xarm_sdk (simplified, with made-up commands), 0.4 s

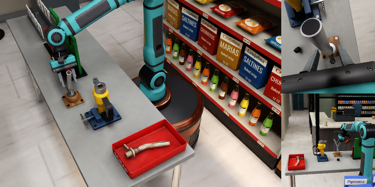R 543 298 918, -11 33 -94, 95 32 0, 49. Camera 415 1374 1789, -14 -72 -68, -98 20 -1
arm.set_servo_cartesian([542.7, 297.8, 918.1, 179.9, -20.3, 108.4])
arm.set_gripper_position(380)

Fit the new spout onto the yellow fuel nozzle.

arm.set_servo_cartesian([542.7, 298.2, 909.8, 179.9, -20.3, 108.4])
